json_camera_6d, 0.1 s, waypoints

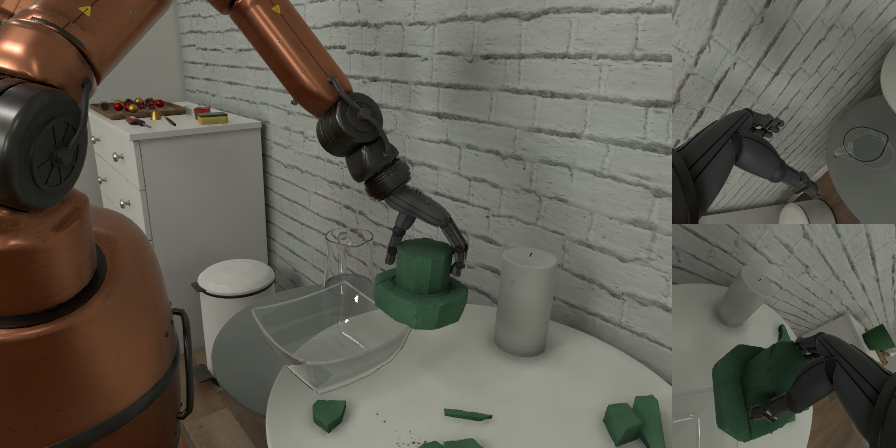R 125 52 734, 1 94 33, 97 7 -22, 80, tips 12 -9 103, 18 88 104, 3 79 106, -11 83 103. L -37 -247 1028, 1 94 33, -83 19 -52, 81, tips 13 10 103, 18 -89 104, 3 -89 105, -11 -90 102. Camera 1089, -1 -94 -33
{"right": {"position": [0.125, 0.052, 0.734], "rotation": [0.226, -0.327, 0.918, 0.974, 0.067, -0.216], "gripper": 0.080, "thumb": [0.012, -0.009, 0.103], "index": [0.018, 0.088, 0.104], "middle": [0.003, 0.079, 0.106], "ring": [-0.011, 0.083, 0.103]}, "left": {"position": [-0.037, -0.247, 1.028], "rotation": [0.553, 0.272, -0.787, -0.833, 0.189, -0.520], "gripper": 0.081, "thumb": [0.013, 0.010, 0.103], "index": [0.018, -0.089, 0.104], "middle": [0.003, -0.089, 0.105], "ring": [-0.011, -0.090, 0.102]}}

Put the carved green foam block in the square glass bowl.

{"right": {"position": [0.055, 0.049, 0.755], "rotation": [0.236, -0.326, 0.915, 0.972, 0.080, -0.222], "gripper": 0.064, "thumb": [0.013, 0.004, 0.107], "index": [0.017, 0.078, 0.107], "middle": [0.004, 0.072, 0.105], "ring": [-0.011, 0.083, 0.103]}, "left": {"position": [-0.037, -0.247, 1.028], "rotation": [0.553, 0.272, -0.787, -0.833, 0.190, -0.520], "gripper": 0.081, "thumb": [0.013, 0.010, 0.103], "index": [0.018, -0.089, 0.104], "middle": [0.003, -0.089, 0.105], "ring": [-0.011, -0.090, 0.102]}}
